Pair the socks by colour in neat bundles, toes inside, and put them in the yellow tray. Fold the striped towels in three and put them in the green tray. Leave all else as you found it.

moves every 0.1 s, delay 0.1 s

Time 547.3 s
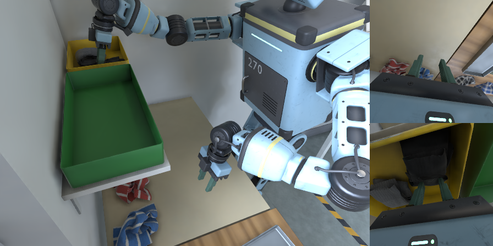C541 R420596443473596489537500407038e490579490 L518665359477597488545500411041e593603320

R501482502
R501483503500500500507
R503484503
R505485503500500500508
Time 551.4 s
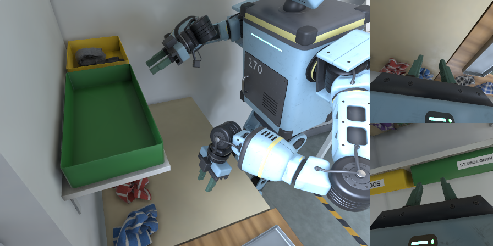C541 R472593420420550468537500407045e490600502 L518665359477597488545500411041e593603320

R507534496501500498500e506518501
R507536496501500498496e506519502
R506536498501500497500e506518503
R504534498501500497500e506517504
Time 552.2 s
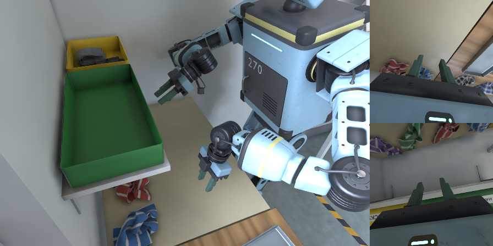C541 R477623418424558470537500407041e496615505 L518665359477597488545500411041e593603320

R500529503502500492500
R499531505503500491500
R498531506504500490500e503506507
R498532507505500489500
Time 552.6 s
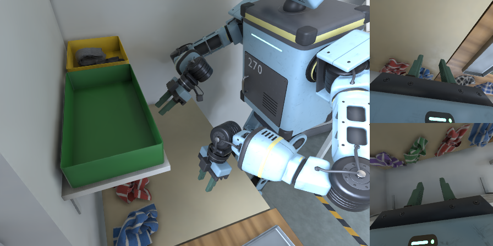C541 R476636420432568473537500407041e498619508 L518665359477597488545500411041e593603320

R498531507504500488500
R498531508504500487500
R498528508504500488500
R498527508504500489500
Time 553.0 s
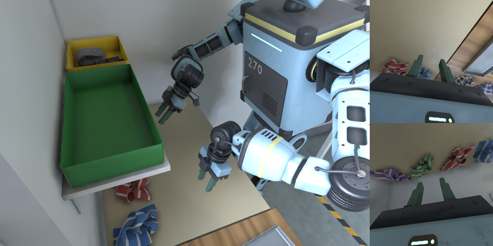C541 R475650423445581478537500407041e500623510 L518665359477597488545500411041e593603320

R498525507504500489500
R498522507504500490500e500500502
R499518506503499491500
R499514505502500493500
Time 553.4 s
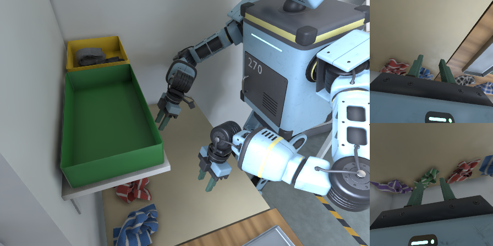C541 R474661426459590484537500407041e500624511 L518665359477597488545500411041e593603320

R500511504502500495500
R500507502501500497500
hold
hold
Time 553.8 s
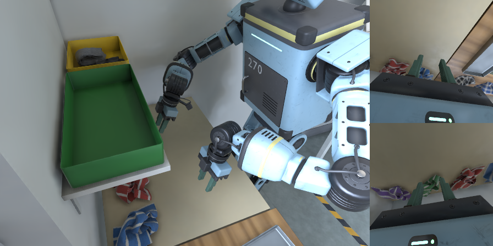C541 R474665428465593486537500407041e501624511 L518665359477597488545500411041e593603320

hold
B500502500
B500508500
B500515500
R501500498501500500500 B500522500
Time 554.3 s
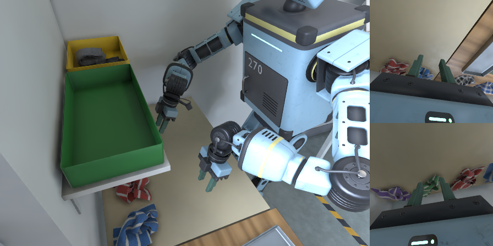C541 R475665426465593486537499407041e502624508 L519665358477597488545500411041e594603317

B500527500
R500500499 B500530500
B500531500
B500529500
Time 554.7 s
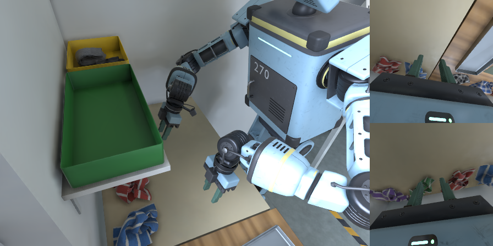C541 R480665415465593486537500407041e507624496 L523665346477597488545500411041e599603305

B500525500
B500519500
B500512500
hold
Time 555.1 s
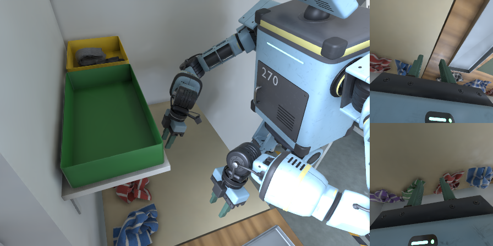C541 R484665405465593487537501407041e510624488 L527665336477597489545500411041e603603296

hold
L498500502500500500497 B500500500
R500500503500498500500 L494502503500501501500
R502500504501497500500 L489504504499501502500
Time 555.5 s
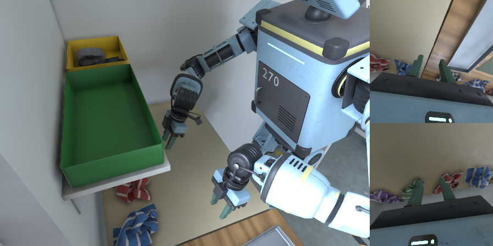C541 R483665405465593486537500407041e510624488 L527665337476596488545500411038e602604297

R502500506501496499500 L483505507499501502500
R502500509500494499500 L479506510499502502500
R502500510500493499500 L478507511499502502500
R502500511501493499500 L477508510499502503500
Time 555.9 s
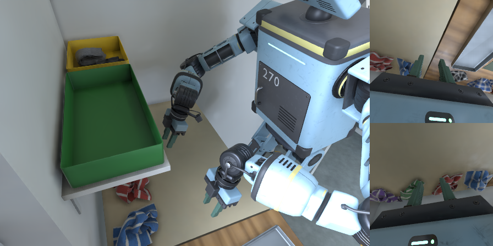C541 R484665408467593484544501410041e510624493 L519668340473596488543500410038e595607301

R503500511501492498500 L475509510499502503500
R503500512501492498500 L474509511498502503497
R502500513501492499500 L473509512498502503500
R502500514501491499500 L473509511499502503500
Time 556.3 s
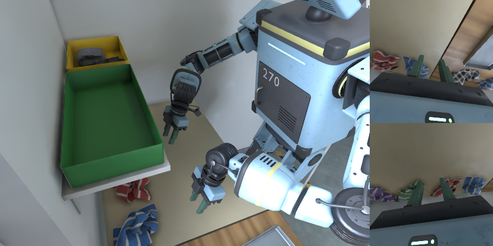C541 R486665413471594482555501416041e510622500 L508671344469594486540500408035e586610307

R503501514501491498500 L475510510499501503500e483504515
R503500514501491498500 L476509509499501503500e483503514
R504500514501491498500 L477508508499502503500e485504514
R504501514501491498500 L479509507e487505514
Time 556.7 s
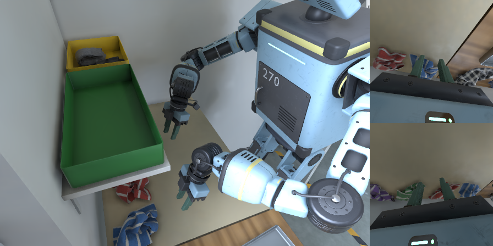C541 R487665420476595480566501425041e510621507 L496676348465593485538500407035e578612313

R503500513501491499500 L479508506500500502500e488504515
R503501513501491499500 L480510505500500502500
R503500513501492499500 L481510504
R502500512501493499500 L481511504499500501500
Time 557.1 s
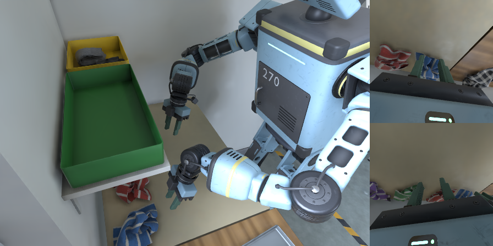C541 R488665426481596478576501435041e511619514 L487680351463592485537500407035e573614320

R502500510501494499500 L480511505499500502500
R502500509501494499500 L482511505
R502500508501495499500 L484509504500500501500
R501500506501496499500 L486507502
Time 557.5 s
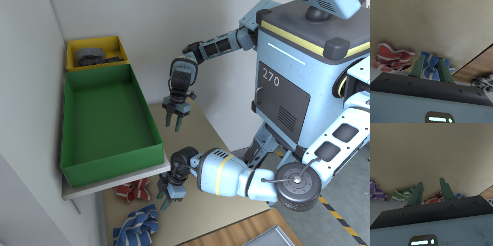C541 R489665430484596478582500442041e512617518 L479685352462591484537500407035e567616328

R501500504500497499500 L490506502500500501500
L494504501
R500500501
hold
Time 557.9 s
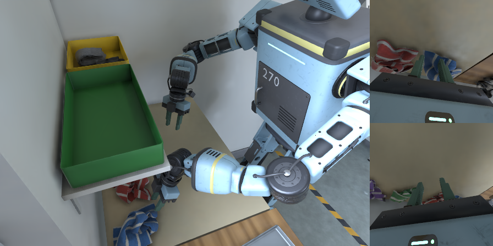C541 R489665432486596478583500445041e512616519 L475687353461591484537500407035e566617331

L500500500
hold
L499501500500500500497
L496503499
L493506499
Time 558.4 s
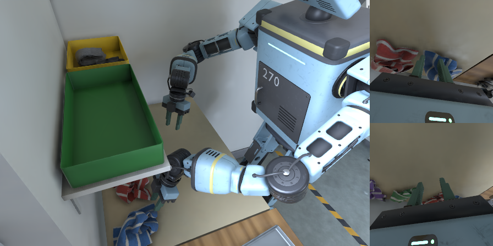C541 R489665432486596478583500445041e512616519 L475687353461591484537500407032e565617332

L492508500
L493509500
L495509500
L498508500
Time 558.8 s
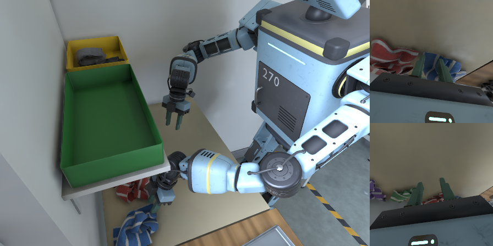C541 R489665432486596478583500445041e512616519 L472691353461591484537500407032e563618336

L499507499
L500505500
L500503501
L500503500500500500497
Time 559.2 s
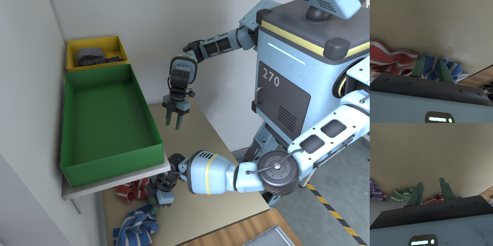C541 R489665432486596478583500445041e512616519 L471693352461591484537500407032e563619338

L501503500500500500508
R500500500
hold
hold
hold
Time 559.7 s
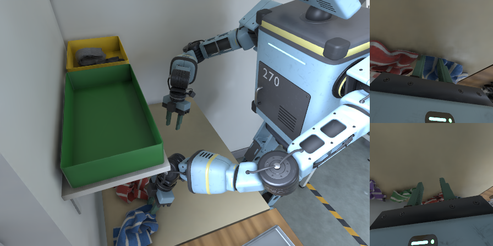C541 R489665432486596478583500445041e512616519 L471693352460590484537499407030e563619338

L501503499
L501503498501500500496
hold
L502503497500500499490
L502503497500500499495
L501503498501500500497
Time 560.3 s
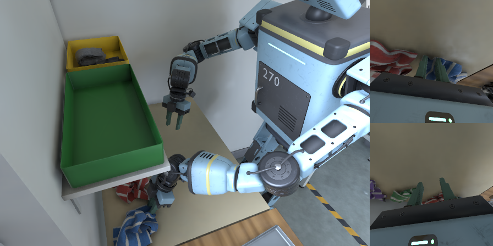C541 R489665432486596478583500445041e512616519 L472693352461590484537499407020e563619337

L501503498
L502503498500500500497
L502503497
L502503497500500499496
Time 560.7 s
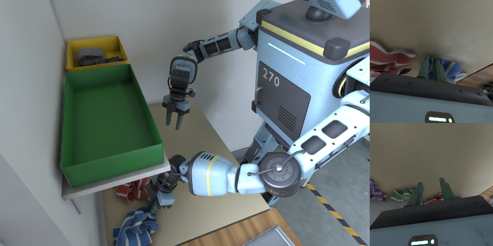C541 R489665432486596478583500445041e512616519 L472693351460590484537500407013e564619336

L502503497
L501503497500499499497
L502503496
L501503497501500500505
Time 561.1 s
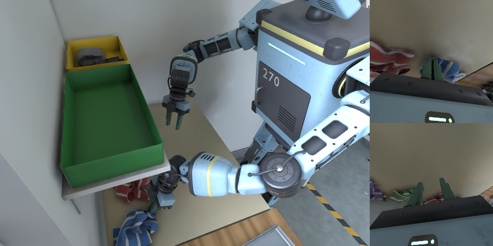C541 R489665432486596478583500445041e512616519 L472693350461591484537499407002e564619336

hold
L501503498500500500497
hold
hold
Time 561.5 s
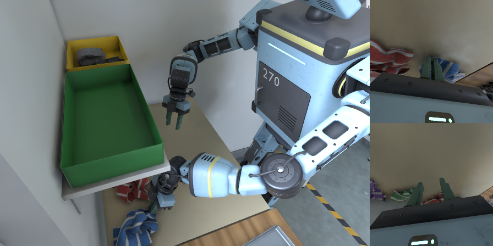C541 R489665432486596478583500445041e512616519 L472693350460590484537500407002e564619335

hold
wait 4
L504501500e501497496
L508499501
L510496503500500500500
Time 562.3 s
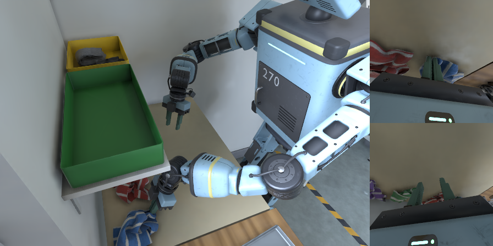C541 R489665432486596478583500445041e512616519 L474693350460590484537500407002e565618333

L511493504
L512491505500500501500
L513490505499500501500
L515490505499500501500
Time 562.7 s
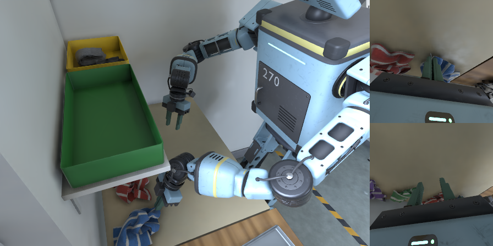C541 R489665432486596478583500445041e512616519 L479689352459590483537500407002e568618328

L515490505
L515490506499501501500
L516489506499503500500
L518488506498504499500
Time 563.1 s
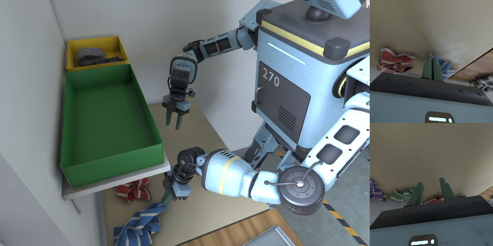C541 R489665432486596478583500445041e512616519 L486684355458589483535499406002e572617323

L519486507498505499500e505492487
L520485508497506499500
L521485507497507499500
L520484508496508499500
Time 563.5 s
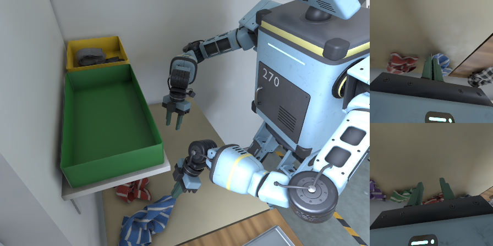C541 R489665432486596478583500445041e512616519 L494677358457589483527494404002e576614317

L520484508496508498500
L518483507496508498500
L517482506496508499500
L515483505496508499500
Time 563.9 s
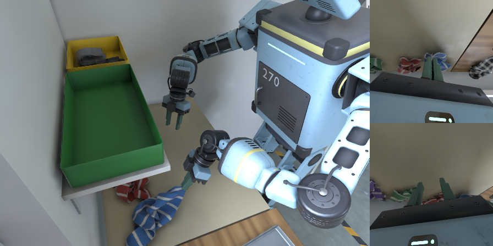C541 R489665432486596478583500445041e512616519 L502669362456588483514488402002e577611313

L513483504496509498500e499487494
L510482504496509498500e498485495
L509481504495508498500
L508480504495509498500
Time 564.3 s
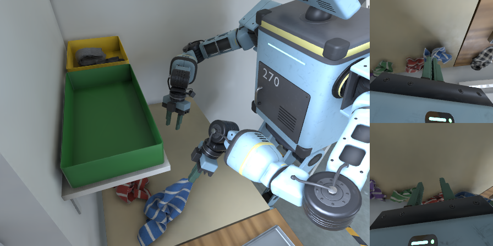C541 R489665432486596478583500445041e512616519 L507661364456588482501481402002e577605311

L508480504496510498500
L508479504496510498500
L507478505495510498500
L506478505494510498500
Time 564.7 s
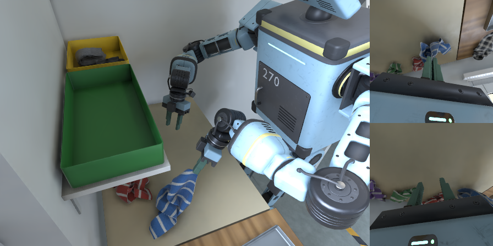C541 R489665432486596478583500445041e512616519 L511652366456588483486474404002e576599309

L506478505494510498500
L505479504495511498500
L504479504495511498500e496482499
L504479503495510498500e496481500
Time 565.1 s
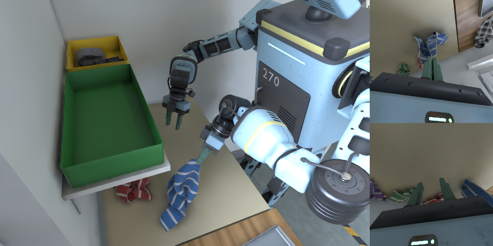C541 R489665432486596478583500445041e512616519 L513642368456588483470467411002e575592309

L503479503495510498500
L502480503495510498500
L501481503495510498500
L500481502495510498500
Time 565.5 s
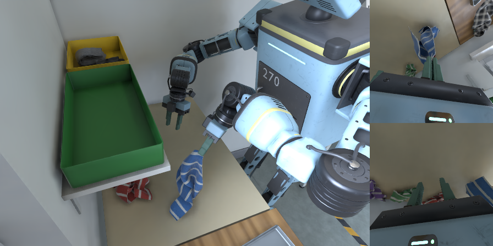C541 R489665432486596478583500445041e512616519 L514633369456588482455462419002e573586309

L499481501495510498500
L499481501494511499500
L499481501494511499500
L499480502494511498500
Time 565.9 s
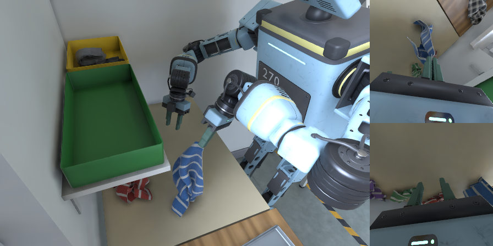C541 R489665432486596478583500445041e512616519 L514624370456588482442456431002e572579310

L499479502494511498500
L499480502494511499500
L499481501494511499500
L499481501494511499500e500483501
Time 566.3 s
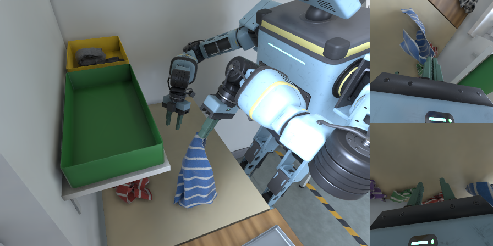C541 R489665432486596478583500445041e512616519 L514615370455587481430452446002e572573310

L499482502495510498500
L499485502495509498500
L499486501495508499500
L500488501496507500500
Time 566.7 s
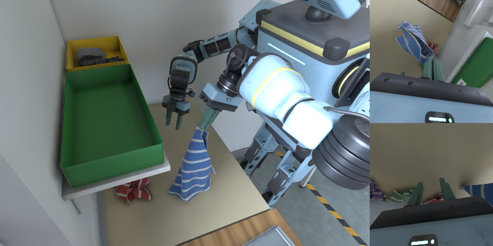C541 R489665432486596478583500445041e512616519 L513608371454587481422451461002e571567311

L500490500497506500500
L500494500498504499500
L499496500499502499500
hold
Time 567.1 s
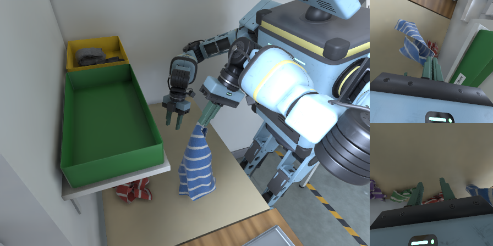C541 R489665432486596478583500445041e512616519 L513605371454587481420450467002e572565312

hold
hold
L500500500500501500500
hold
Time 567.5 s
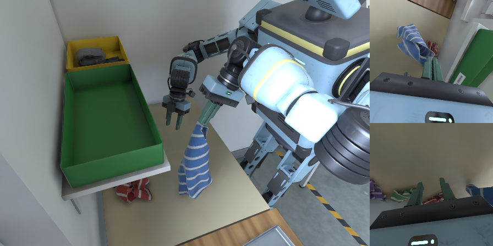C541 R489665432486596478583500445041e512617519 L513605371454587481419450468002e572565312

hold
hold
hold
hold
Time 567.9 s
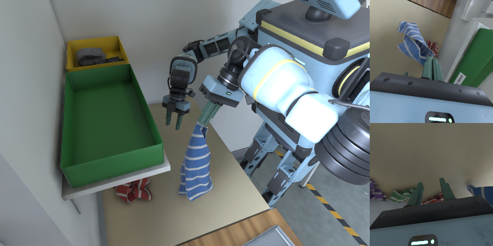C541 R489665432486596478583500445041e512617519 L513605371454587482419450468002e572565311

hold
hold
hold
hold
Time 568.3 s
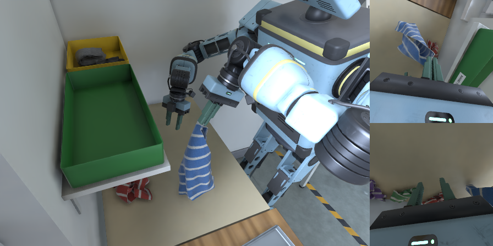C541 R489665432486596478583500445041e512616519 L513605371454587482419450468002e572565311

hold
hold
hold
hold
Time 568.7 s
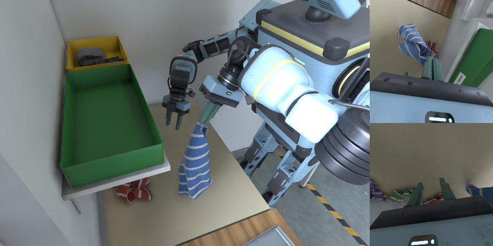C541 R489665432486596478583500445041e512616519 L513605371454587482419450468002e572565311

hold
hold
hold
hold
